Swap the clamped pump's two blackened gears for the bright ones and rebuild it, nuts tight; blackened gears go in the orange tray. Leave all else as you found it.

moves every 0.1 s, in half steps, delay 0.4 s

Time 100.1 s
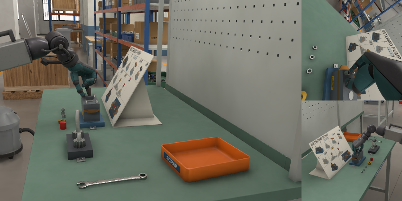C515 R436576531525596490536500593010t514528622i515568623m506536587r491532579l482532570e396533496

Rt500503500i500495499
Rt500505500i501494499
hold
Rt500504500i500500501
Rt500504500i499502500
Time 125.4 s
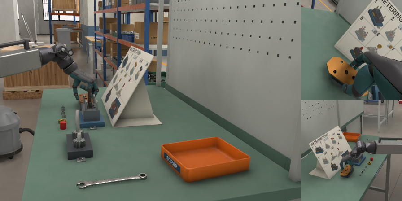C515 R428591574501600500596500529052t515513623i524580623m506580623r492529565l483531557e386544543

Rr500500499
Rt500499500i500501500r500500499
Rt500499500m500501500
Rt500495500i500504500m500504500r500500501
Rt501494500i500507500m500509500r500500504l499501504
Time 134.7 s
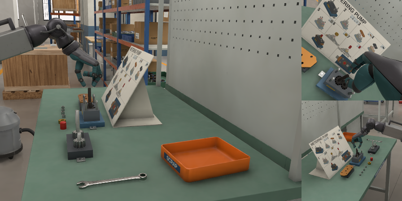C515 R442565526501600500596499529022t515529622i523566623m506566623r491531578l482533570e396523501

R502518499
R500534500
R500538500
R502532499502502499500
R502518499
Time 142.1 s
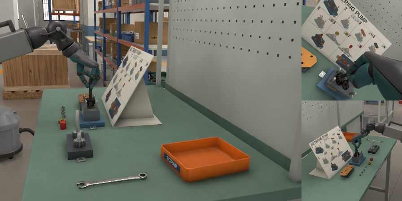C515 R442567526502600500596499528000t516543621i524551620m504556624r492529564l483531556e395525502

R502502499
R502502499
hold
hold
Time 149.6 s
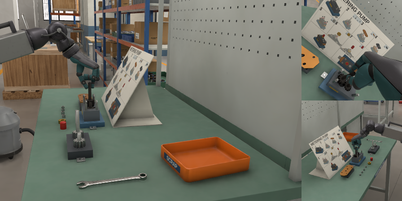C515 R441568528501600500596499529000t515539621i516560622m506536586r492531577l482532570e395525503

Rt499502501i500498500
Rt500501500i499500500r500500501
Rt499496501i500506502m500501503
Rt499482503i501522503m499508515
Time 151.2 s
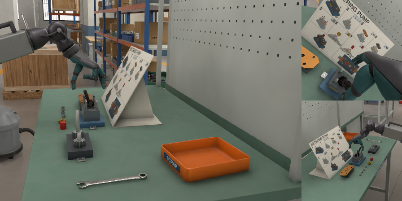C515 R441568528501600500596499529093t515491622i524603619m506604623r491531578l481532570e395525503

R504504499472526497500t500511500i500492501m500488500
R505504497471526500500t500510500i500490501m500489500
R504506499469526501500t500508500i500489500m500489500
R506508498471528503500t500506500i500489500m500495500
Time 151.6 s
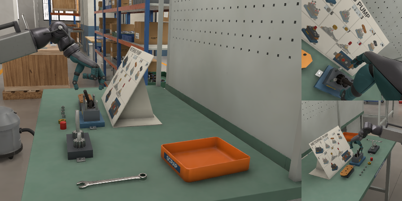C515 R442569527503598483599500512076t515501622i524594622m506588623r491531578l481532570e395526514

R508506497472526504500t500506500i500490500m500495500
R505504497481516503500t500506500i500490500m500496500
R503502498t500507500i500495500
Rt500507500i500495500
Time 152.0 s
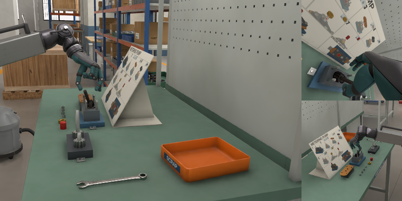C515 R442569527498593463600500493051t515513622i524583623m506574623r491531578l481532570e397528527

Rt500501499i500496499m500498499
Rt501512497i499490499m500492498r500499497l501500498
Rt500502500i500499500m501500500r500500499l501501501
Rt500503500i500501500m500499500
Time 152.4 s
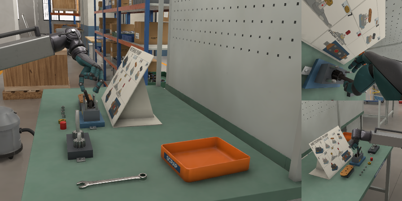C515 R443570526491587451598499481035t515520622i524571623m506569623r491531578l481532570e402531535

Rt499498501m500504501r500500501
Rl500500501
R500510493501496497500
R497520488500490493500
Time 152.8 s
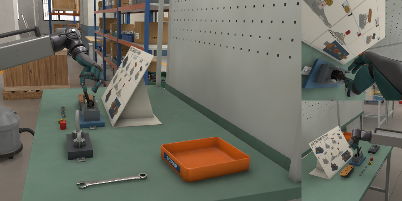C515 R443570526491587451598500481020t516529621i523564622m506564622r491531577l482532569e402530535

R493526483498484489500
R493528483497480488500
R495528482498482489500
R496524483499486491500
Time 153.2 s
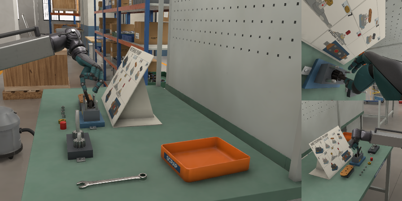C515 R443570526491587451598499481026t515527622i524567622m506567623r491531579l482532570e401531535

R498514489501492494500
R499506496
hold
hold
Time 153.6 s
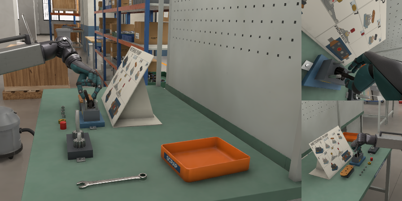C515 R442577522505586449599491495026t515527622i524568622m506568623r491531578l481532570e393539529

Rt500501500i500502500m500499500
Rt500504500i500498500m500496500
hold
Rt500504500i500498500m500496500
Rt500503500i500498500m500496500
Rt500503500m500496500
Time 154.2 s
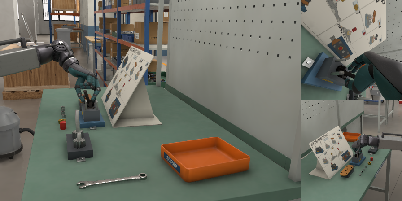C515 R442579521509586450599488498026t515527622i524568622m506568623r491531578l481532570e391541526

Rt500503500i500498500m500496500
Rt500503500i500498500m500495500
Rt500503500i500498500m500496500
Rt500499500i500498500m500495500
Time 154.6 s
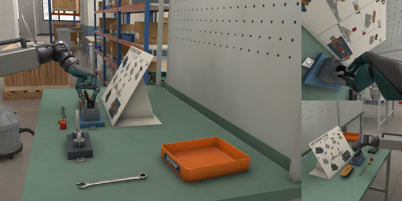C515 R442579521509586450599488498018t515532622i524566622m506563623r491531578l481532570e391541526

Ri500498500m500499500
Ri500498500
Ri500498500m500501500
Ri500498500
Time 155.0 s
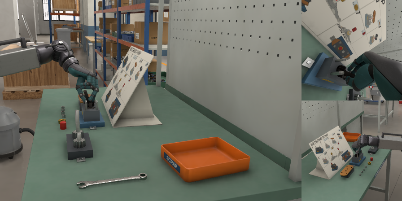C515 R441579521509586450599488498012t515534622i524564623m506558623r491531578l481532570e391541526

Ri500497499
Ri500496499
hold
Ri500503501
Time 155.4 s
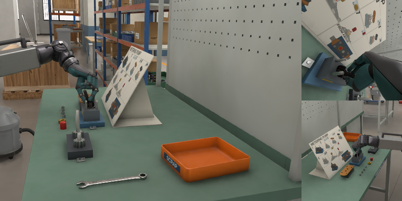C515 R442579521509586450599488498012t515533622i524561623m506557623r491531578l481532570e391541526

Rt501509498i499502500m500495498r500500498l501500499
Rt502517494i499497499m499491496r500499496l501499497
Rt503524490i498491498m499487494l502499496
Rm499488494r500499496l502499496
Ri499490497m499488494r500499496l502500496
Rt502519492r500499496l502500496
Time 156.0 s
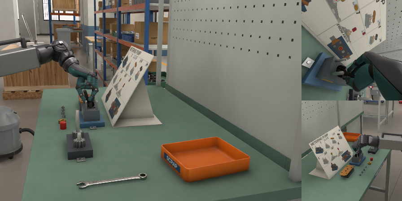C515 R441579521509586450599488498009t515535622i523560622m506556623r491531578l482532570e391541526

Ri499490497r500499496l501499496
Rt502518492i498490497m500493497r500499496l501499496
Ri498490497r500499496l500500497
R502498499t503519492i498489497r500499496l500500498
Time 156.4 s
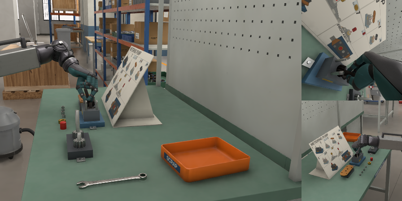C515 R441579521509586450599488498002t516539620i523559622m506552621r491530573l483531564e391541526

R502496499t503520491r500499496l500500498
R502492499m499491496r500500496l500501498
R502486499
R502482499t503521490r500500497
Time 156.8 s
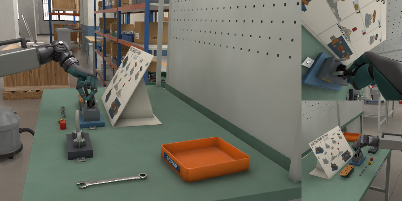C515 R442579521509586449599488498000t515540620i523557622m506549621r492529569l483530559e391541526

R502486499t503523490i498491497m498491496r500500497
hold
hold
Rm501493496
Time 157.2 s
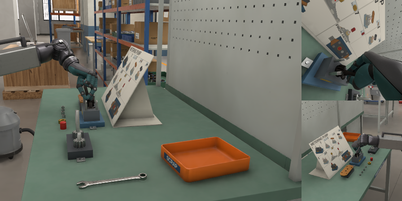C515 R442577521509586449599489498000t515540621i523555621m507547621r492529565l483531557e391540526

hold
hold
R502490499
R502482499
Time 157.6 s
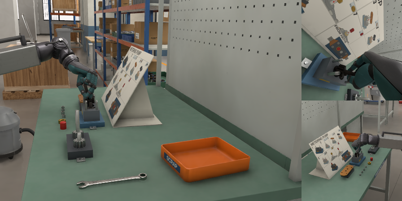C515 R442576521509586449599489498000t514540621i522555621m503546621r492529564l483531556e391539526

R502476499
R502472499502502499500t502521489i499492497m498491495
R499468496513506494500
R500464493524508489500
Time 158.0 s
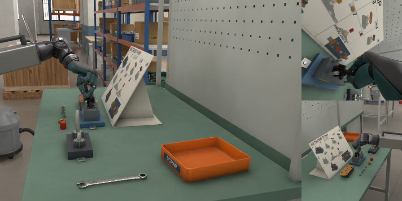C515 R442575521509586449599488498000t515540621i522554621m506546621r492529563l483531556e391538526

R501464487529510486500t502521490
R503468483529510483500
R506474477529512483500
R509480470531512484500
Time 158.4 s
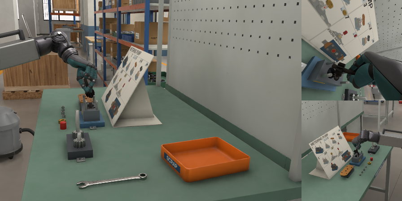C515 R442569521511588455599486495000t517543621i522553621m506546621r492529563l483531556e391533526

R511486466531510484500i499492497
R513490462529510483500m498490494
R516494458529512483500
R518498452531512484500
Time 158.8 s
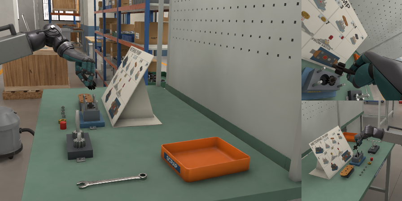C515 R442563518519595473596476483000t517543621i522553621m506546621r492529563l483531556e388528518

R523500444531512484500
R528500438529510483500
R537500432529510483500
R542502426531512484500
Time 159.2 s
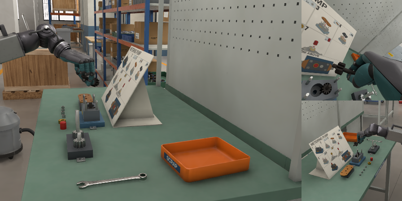C515 R446561511529595493590470469000t517543621i523554621m506546621r492529563l483531556e386529506

R549504419531512484500
R558506414529512483500
R563508415529512483500
R567512420526510485500
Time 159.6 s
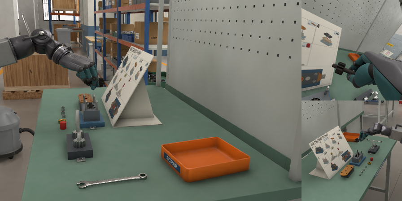C515 R451561500539592509585468458000t517543621i523554621m506546621r492529563l483531556e387532491

R571512422517506489500i499492497
R574514427507504496500
R578514429
R579516431t501521489
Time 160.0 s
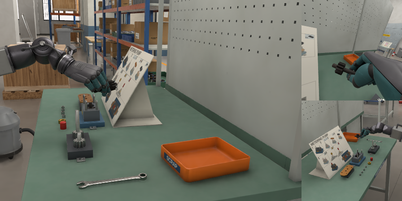C515 R465563482552582526576470442000t517544621i523554621m506546621r492529563l483531556e393537475

R581518434
R580518437
R583520440
R582522443
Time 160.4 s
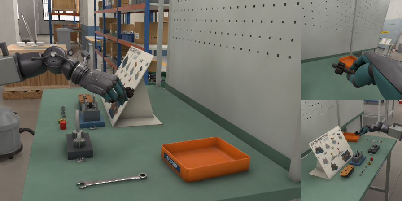C515 R481566466554579529574471439000t517544621i524553621m506545621r492529563l483531556e405541462

R583524445
R584528446
R588530448
R584530453
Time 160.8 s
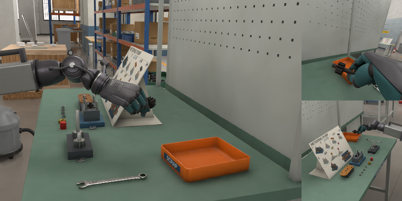C515 R498570453554579529574471439000t517544621i524553621m506545621r492529563l483531556e422544451

R571528462
R554522473
R546518479
R544520480
